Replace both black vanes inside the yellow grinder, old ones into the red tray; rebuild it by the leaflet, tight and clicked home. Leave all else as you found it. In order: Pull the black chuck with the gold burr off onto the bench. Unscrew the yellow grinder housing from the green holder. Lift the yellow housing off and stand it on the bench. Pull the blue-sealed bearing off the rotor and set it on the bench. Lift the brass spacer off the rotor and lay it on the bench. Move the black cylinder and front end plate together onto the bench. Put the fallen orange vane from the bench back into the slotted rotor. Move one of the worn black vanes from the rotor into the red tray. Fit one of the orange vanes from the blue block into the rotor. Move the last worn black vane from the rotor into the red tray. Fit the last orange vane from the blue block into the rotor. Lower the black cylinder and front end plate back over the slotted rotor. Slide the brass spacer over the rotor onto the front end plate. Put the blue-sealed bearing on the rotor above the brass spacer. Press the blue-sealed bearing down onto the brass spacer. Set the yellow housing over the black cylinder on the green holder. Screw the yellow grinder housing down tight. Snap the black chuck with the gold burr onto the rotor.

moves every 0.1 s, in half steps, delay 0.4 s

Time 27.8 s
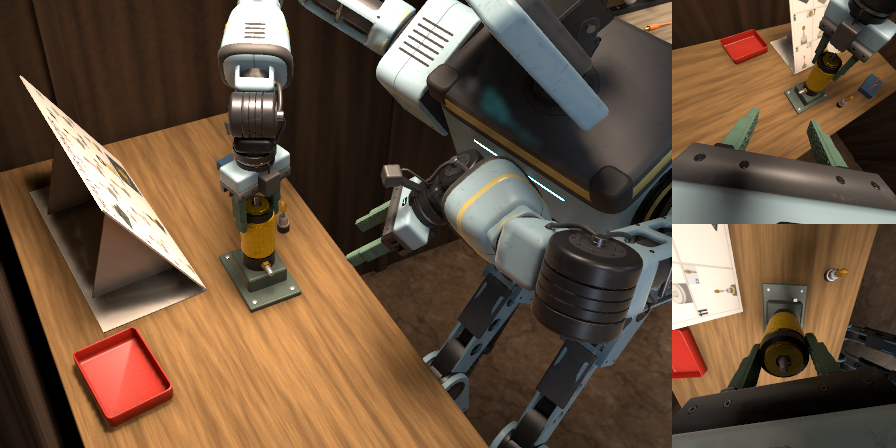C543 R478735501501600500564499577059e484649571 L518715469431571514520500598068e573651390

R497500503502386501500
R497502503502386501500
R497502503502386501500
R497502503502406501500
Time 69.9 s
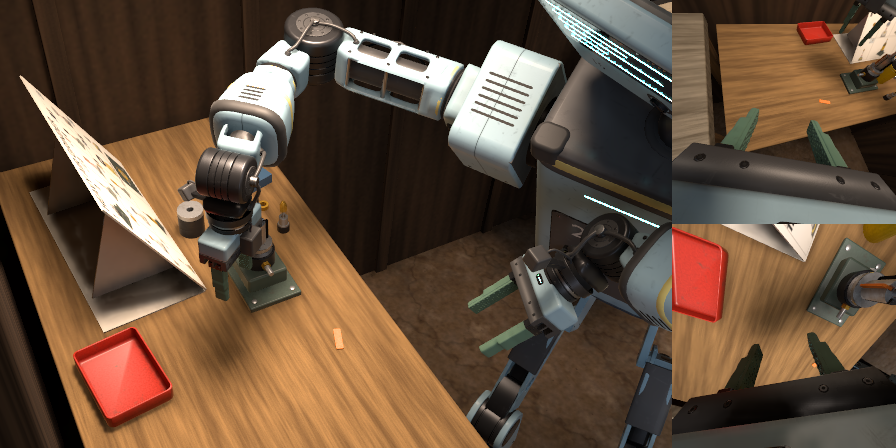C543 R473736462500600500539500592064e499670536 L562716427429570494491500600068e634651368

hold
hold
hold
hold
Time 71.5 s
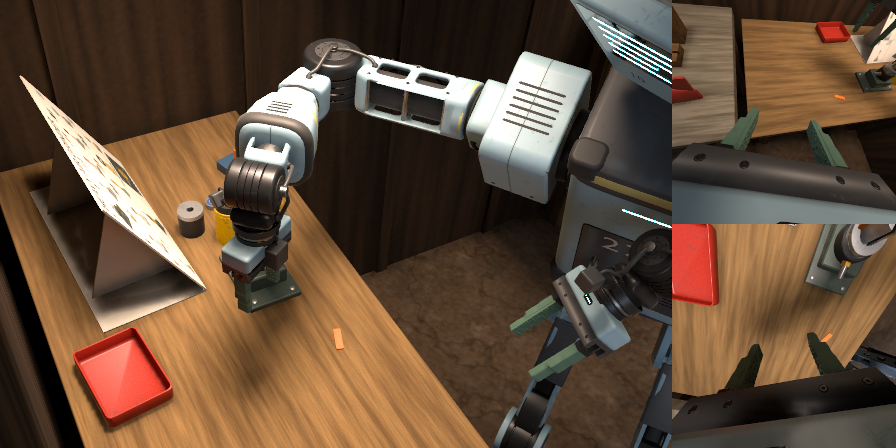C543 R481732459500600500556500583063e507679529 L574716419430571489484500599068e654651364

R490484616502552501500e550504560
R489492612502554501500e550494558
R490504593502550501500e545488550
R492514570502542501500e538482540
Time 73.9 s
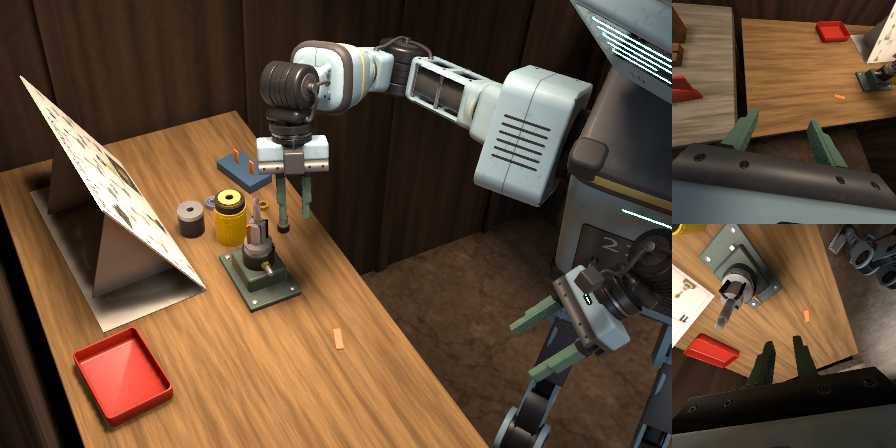C543 R496724486506592461599499512026e539695564 L574716419430571489484500599068e654651364

R534594462475498497500
R523590474479498498500
R511574487487500499500
R507554494494500500500
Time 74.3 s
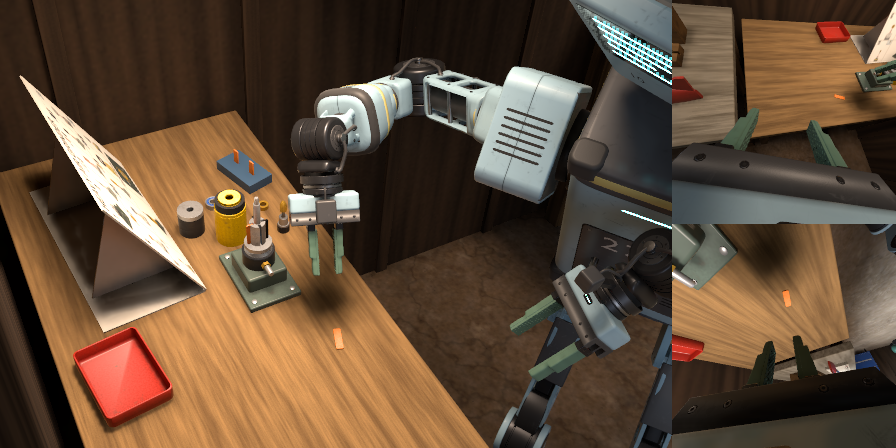C543 R509741472509579440599499514026e549707566 L574716419430571489484500599068e654651365

R503528499
hold
hold
R500500500
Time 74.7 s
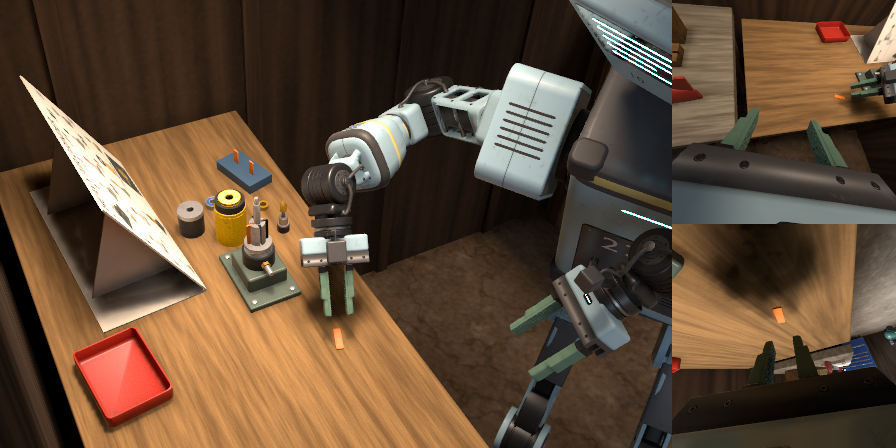C543 R513758467511571430599500515026e557717565 L574716419430571489484500599068e654651364

hold
hold
hold
R499500502
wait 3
R500514496500502500500
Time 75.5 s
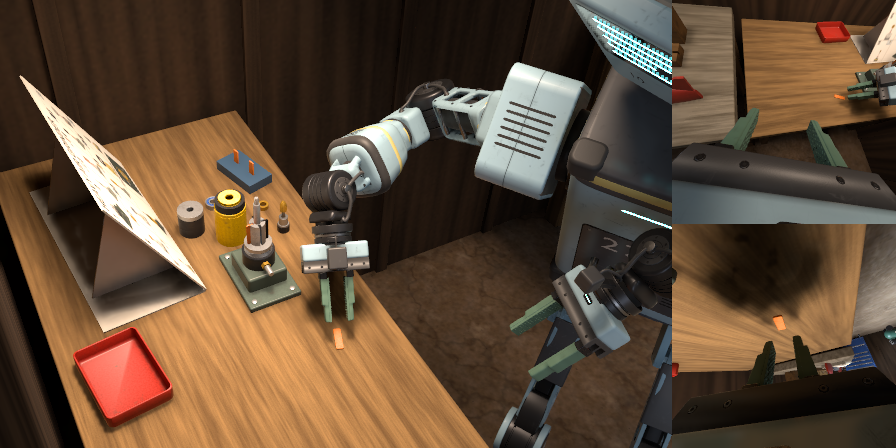C543 R514760467511571430599500515026e558718564 L574716419430571489484500599068e654651364

R498530493
R500532494500502500500
R501528496
R501524498
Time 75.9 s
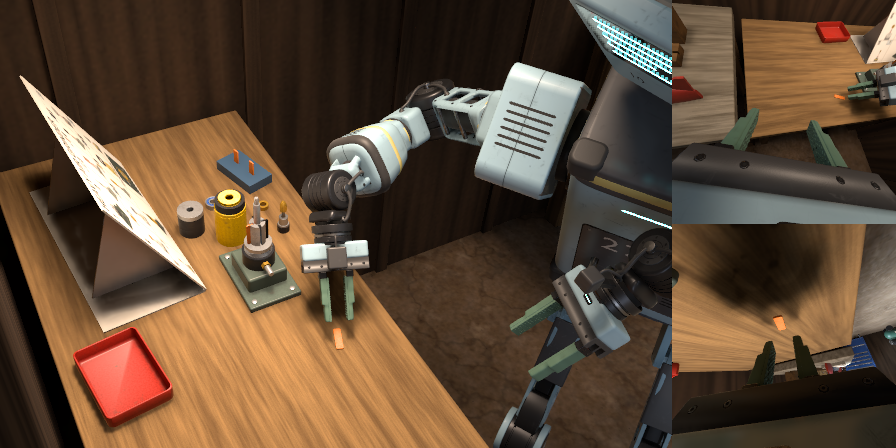C543 R514760467510571430599500515026e558718564 L574716419430571489484500599068e654651364

R500520500
hold
R499508502
R499508502501500498474
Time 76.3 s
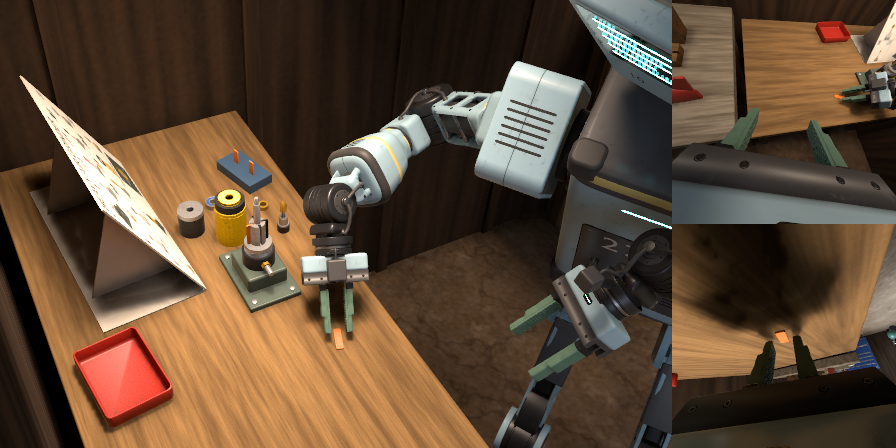C543 R514767466509571430599500514026e558720563 L574716419430571489484500599068e654651364

hold
R500508500503500499500
hold
hold
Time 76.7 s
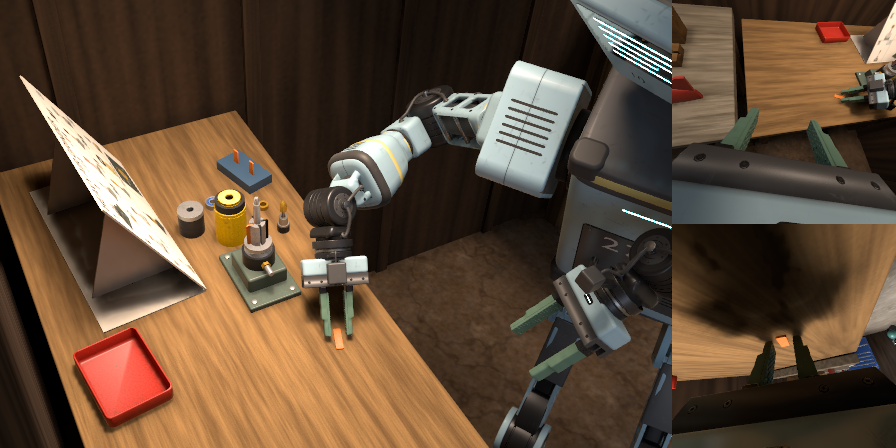C543 R514768466509570429599500514026e559721563 L575716419430570489484500599068e654651365

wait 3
R504488501
R504470501503508493500
R500464500503534469500
R502472501506560445500
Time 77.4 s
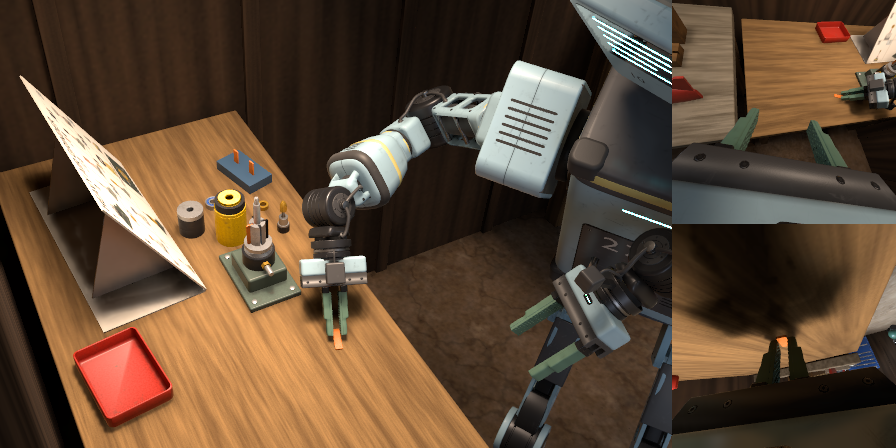C543 R513768466509570429599501513012e558721562 L574716419430571489484500599068e654651364

R502480501508572435500
R502484501507574432500
R502488501507574432500
R502490501505574431500
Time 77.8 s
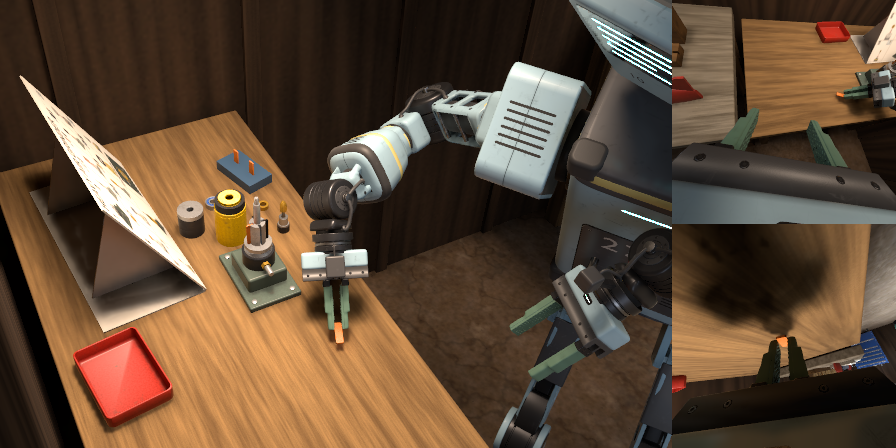C543 R513763466509571430599490502012e558719563 L574716419430571489484500599068e654651364

R501490503505574431500
R501490503505574431500
R502492501505576431500
R502492501505574431500e505496504
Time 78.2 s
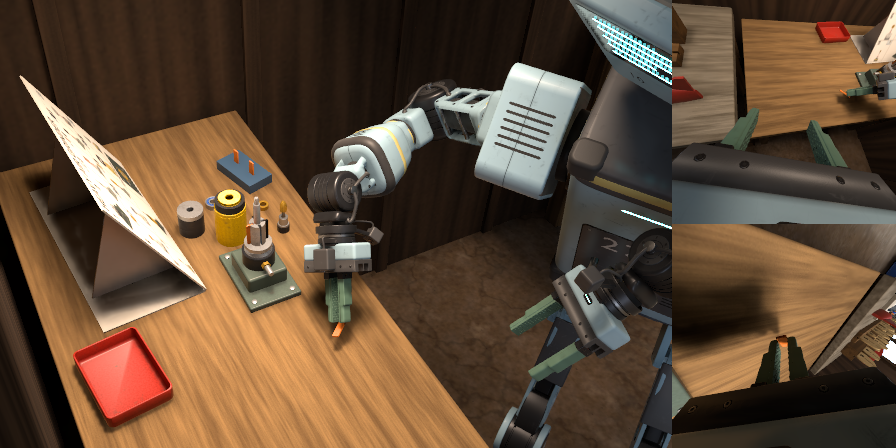C543 R514760466506571430570446452012e560718564 L574716419430571489484500599068e654651364

R501492503502570434500e505494504
R501494503502566439500e508502501
R502496501502560445500
R502496501501552453500
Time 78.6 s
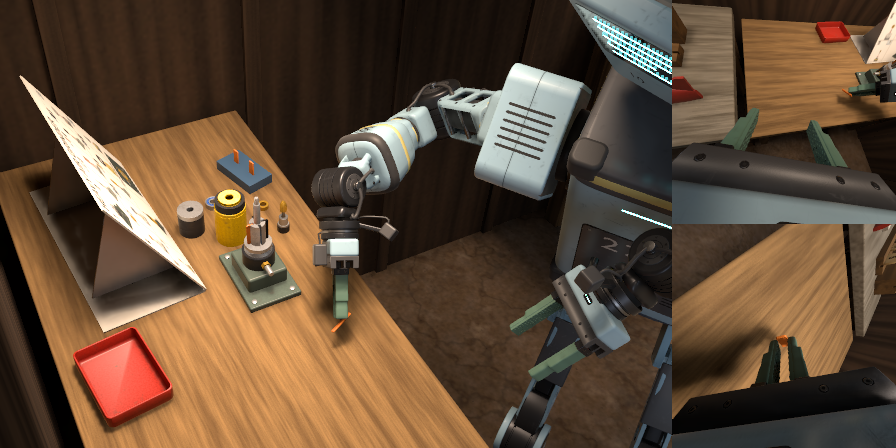C543 R514758467503571429502429429012e562718565 L574716419430571489484500599068e654651364

R502498501501544460500
R500498500500540461500
R500498500499538463500
R502498501500538466500
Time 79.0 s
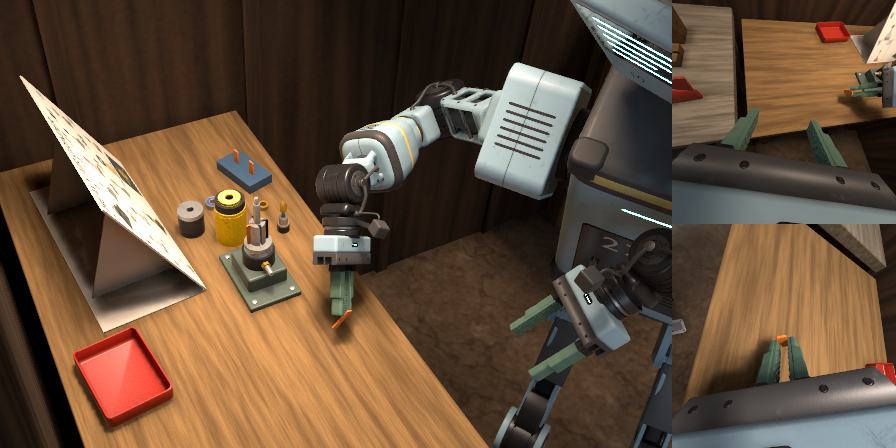C543 R515756467501571429439445444012e563719565 L574716419430571489484500599068e654651365

R502498501500536468500
R500498500500534468500
R500500500500534468500
R500502500499532470500
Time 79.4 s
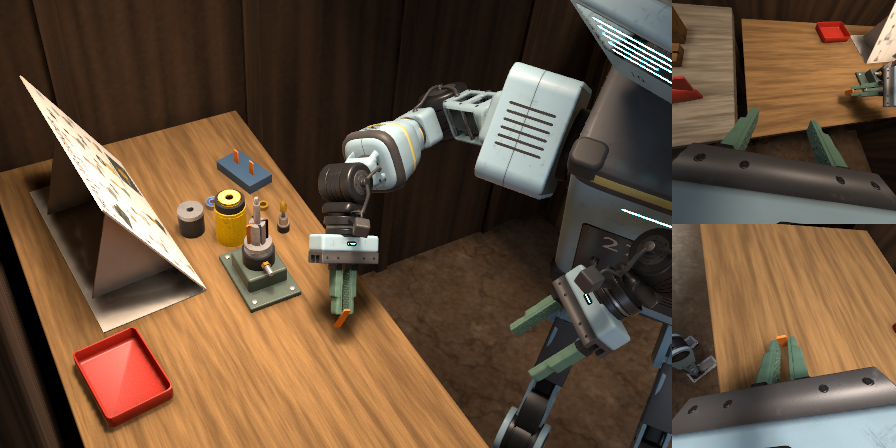C543 R515756467500571429411467467012e565720565 L574716419430571489484500599068e654651365

R500512500499522480500
R500522500
R500516500501502498500
R500506500
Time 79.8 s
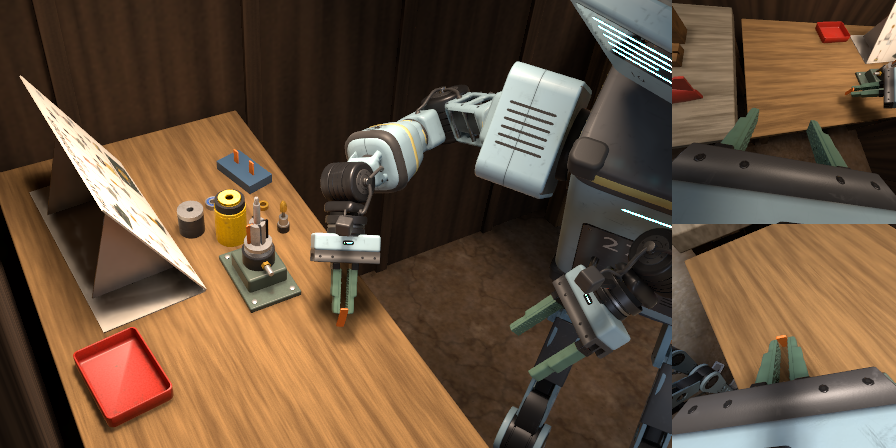C543 R515755467499571429401490493012e566721565 L574716419430571489484500599068e654651365

hold
hold
R502508501
R504516501
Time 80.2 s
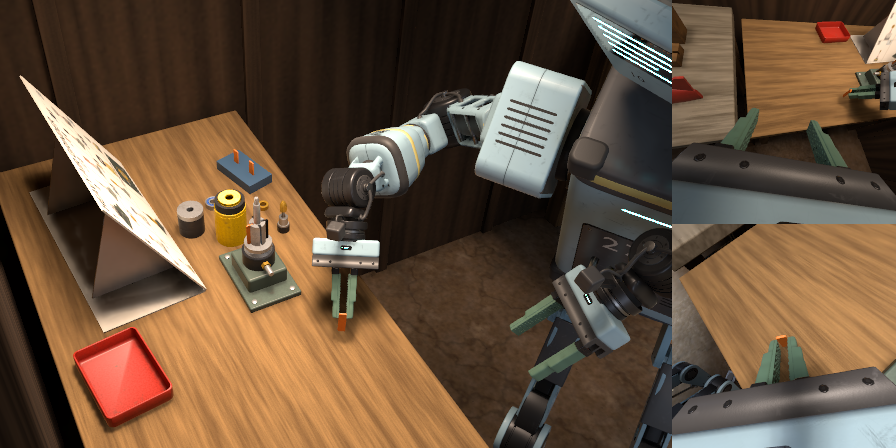C543 R515758467498571429400500503012e567723564 L574716419430571489484500599068e654651365

R504520501
R503518503e506500502
R501516503e504500501
R500510500e502500501
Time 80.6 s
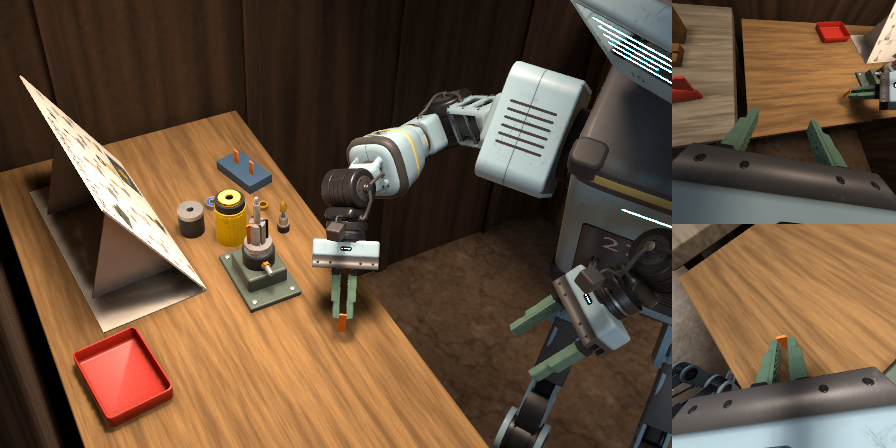C543 R515759467498571429400500503012e567723564 L574716419430571489484500599068e654651365

hold
R500504500
hold
hold
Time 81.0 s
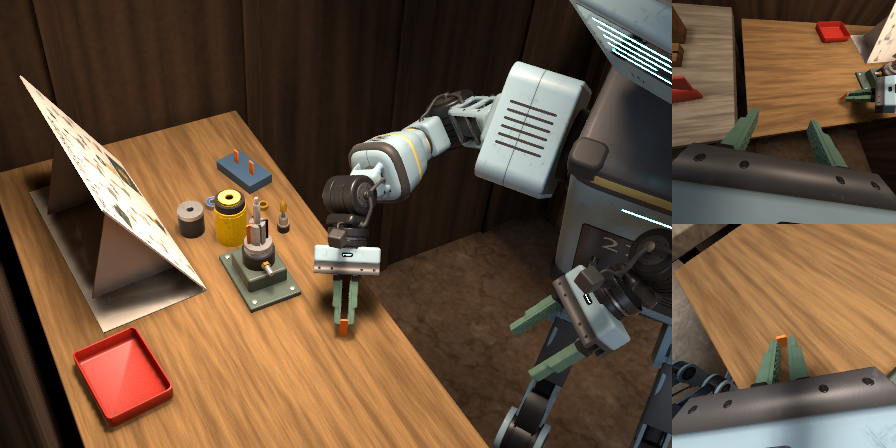C543 R516763468498571429400500503012e569723564 L574716419430571489484500599068e654651364

R500502500
R500500500
hold
R500500500500500500514
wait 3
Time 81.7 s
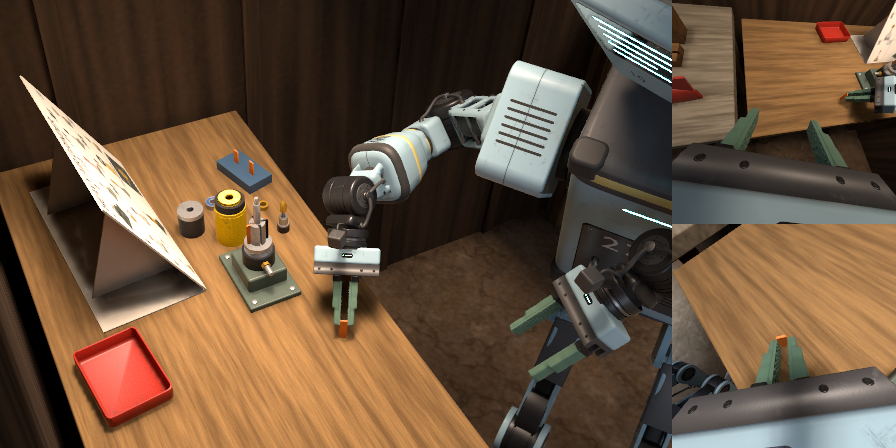C543 R516763468498571429400500503012e568723564 L574716419430571489484500599068e654651365

R500498500
R501486503
R500470506
R501458509
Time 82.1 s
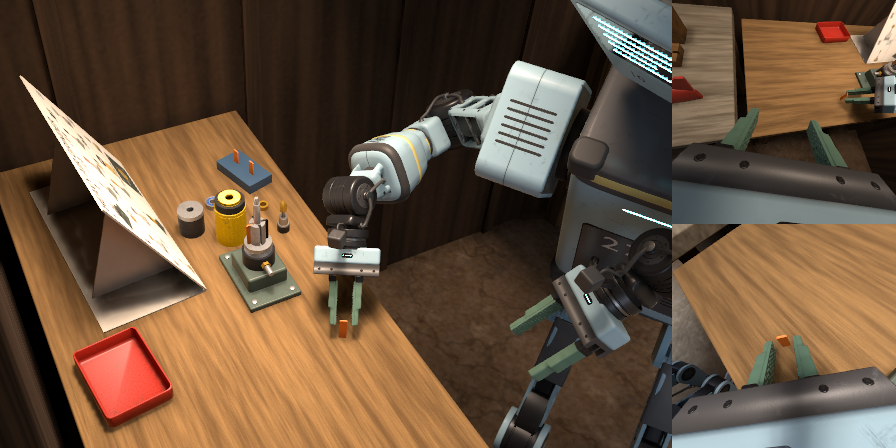C543 R516763468498571429400500503026e569723564 L574716419430571489484500599068e654651365

R500452511
R501458509
R500468506
R499482504
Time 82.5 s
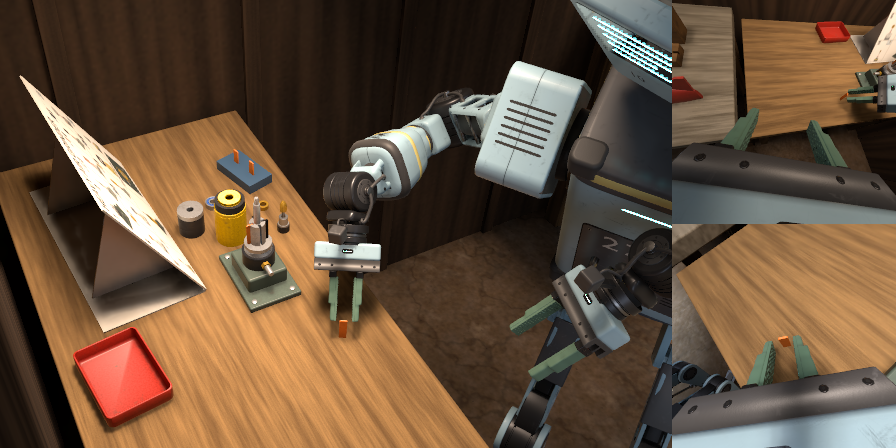C543 R516760468498571429400500503026e568722564 L574716419430571489484500599068e654651365

hold
hold
hold
R500496500505482519500
